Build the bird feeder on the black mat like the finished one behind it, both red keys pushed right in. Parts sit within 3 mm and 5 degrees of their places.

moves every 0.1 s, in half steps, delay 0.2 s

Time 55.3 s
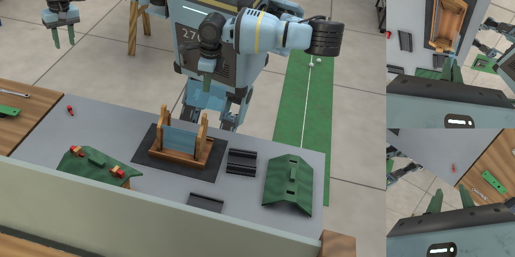C541 R402685563500600500417500444040e396663632 L523692520499600500524500597003e595632503

L481530504499502502500
L496518500
hold
hold
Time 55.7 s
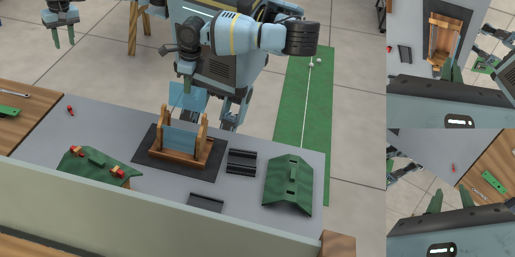C541 R402685563500600500417500444040e396664632 L508698524498600500528500596003e582633502

hold
L502502501
L502506501
L502510501499500497500
L502512501
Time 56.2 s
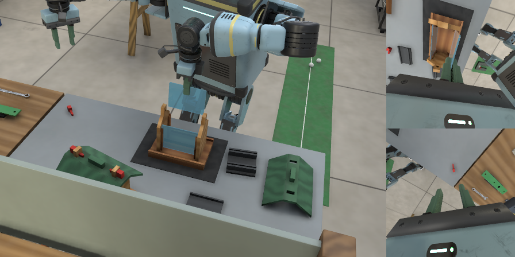C541 R402686563500600500417500444040e396664632 L508699524498600500528500596003e582634502

L502512501
L502512501
L501510498500498500500
L500510500
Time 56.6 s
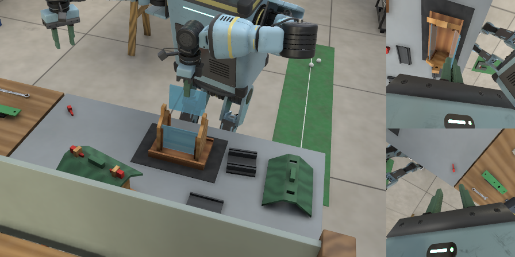C541 R402686563500600500417500444040e396664632 L508701524499600500528500596003e581635501

L500510500
L500512500
L500512500
L500512500
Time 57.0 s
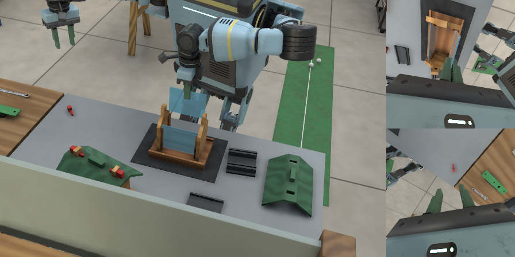C541 R402686563500600500417500444040e396664632 L508704524500600500527500596003e581636501

L500510500
L500510500
L500510500
L500512500
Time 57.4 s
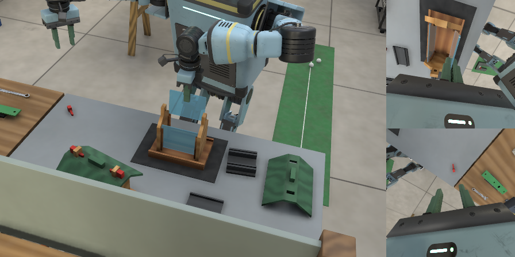C541 R402686563500600500417500444040e396664632 L508706524499600500527500596003e580637500

L500512500
L499510502
L499506502
hold
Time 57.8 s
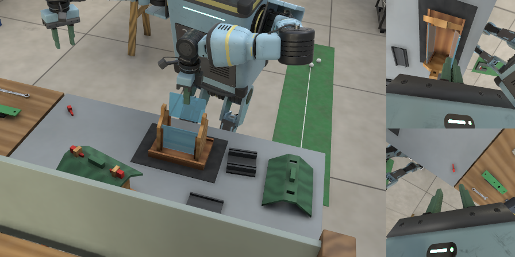C541 R402686563500600500417500444040e396664632 L508709524500600500527500596003e580638500

hold
L500516500
L500532500502502501500e494510498
L500544500
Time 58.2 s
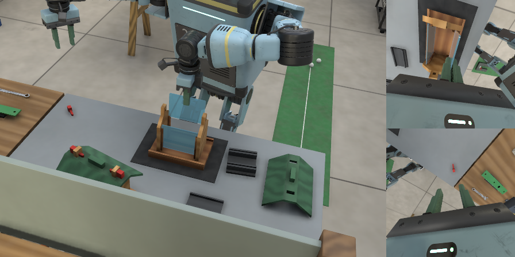C541 R402686563500600500417500444040e396664632 L508710524499600500527500596003e580639500

L500548500
L500556500
L499552502
L500544500
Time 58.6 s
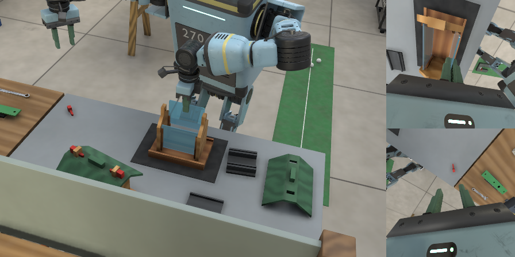C541 R402686563500600500417500444040e396663632 L508719524499600500528500596003e578643499

L500534500
L500522500
L500514500
hold
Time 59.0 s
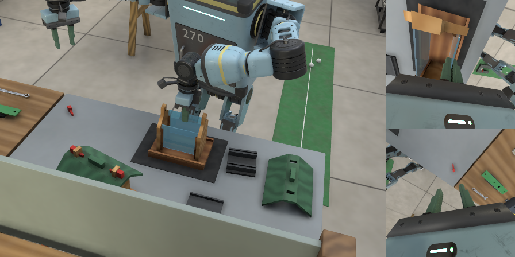C541 R402686563500600500417500444040e396663632 L508728524499600501528500596003e576648498

hold
L500502500500500500500
hold
L500502500500500500540
L500502500500500500540
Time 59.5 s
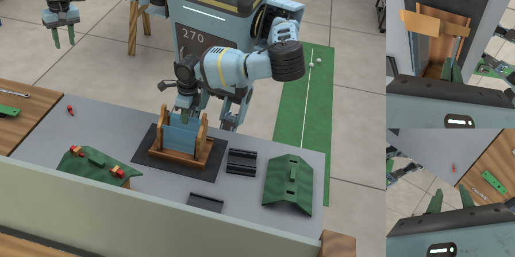C541 R402686563500600500417500444040e396663632 L508730524499600500528500596003e575649498

L500500500500500500538
L500498500
hold
hold
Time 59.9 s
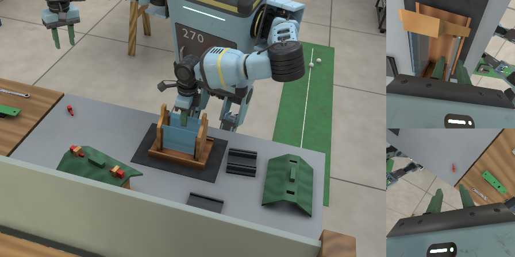C541 R402686563500600500417500444040e396663632 L508731524500600500528500596035e575649498

L500496500
L500480500
L500458500
L500432500e512460507
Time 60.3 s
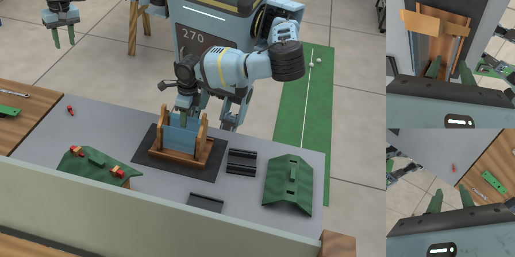C541 R402686563500600500417500444040e396663632 L508730524500600500528500596044e575649498

L500414500e514452511
L498406499e516454512
L498410499e515454514
L500432500
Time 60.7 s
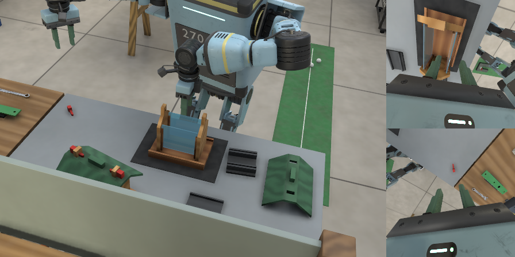C541 R402685563500600500417500444040e396664632 L508714524499600500528500596044e578641499

L500454500
L500478500
hold
hold
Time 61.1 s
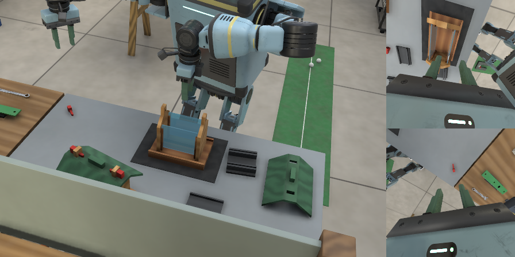C541 R402686563500600500417500444040e396663632 L508701524499600500528500596044e581634502

hold
R500508500501500498500 L500508500e499524490
R499530497e493524496 L498528499503500499500e495572471
R498550496503500499500e487542494 L498548499504500498500e489612458
R498554499503500499500e484550495 L498554499e486624458
